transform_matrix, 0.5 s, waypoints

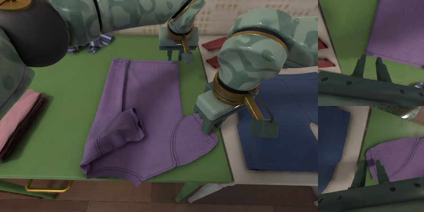R 430 -130 834, 0 -1 -100, -47 88 -1, 25. L 710 -56 844, 43 -1 -90, 0 100 -1, 26. Base. Head 0 52. Camera 245 0 1153, 61 0 -79, 0 -100 0
right matrix: -0.881 -0.474 0.000 0.430 -0.474 0.880 -0.006 -0.130 0.002 -0.005 -1.000 0.834; gripper: 0.025
left matrix: -0.903 0.002 0.429 0.710 0.000 1.000 -0.006 -0.056 -0.429 -0.005 -0.903 0.844; gripper: 0.026
base: 0.000 0.000 0.000
head: 0.001 0.909

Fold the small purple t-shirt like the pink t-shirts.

right matrix: -0.881 -0.474 0.001 0.430 -0.474 0.881 -0.005 -0.130 0.002 -0.005 -1.000 0.813
left matrix: -0.899 0.002 0.437 0.710 0.000 1.000 -0.006 -0.063 -0.437 -0.006 -0.899 0.817
